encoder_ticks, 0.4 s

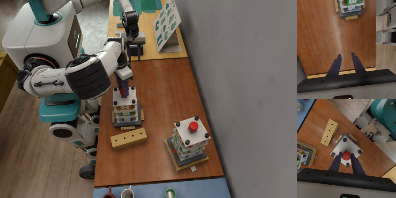R joints 126 32 -119 129 -71 66 54, 318 -119 225, 0 0 -100, -51 86 0, 37. L joints 92 43 -95 119 -90 87 -14, 380 150 179, 0 0 -100, -100 0 0, 41. Torso joints 386. Base. Camera 391 -721 931, 5 61 -79, 100 -9 -1
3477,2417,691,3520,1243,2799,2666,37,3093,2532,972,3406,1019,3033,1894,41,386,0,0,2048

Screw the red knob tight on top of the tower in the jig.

3536,2380,629,3516,1285,2743,3223,31,3092,2533,971,3406,1018,3032,1893,41,387,0,0,2048
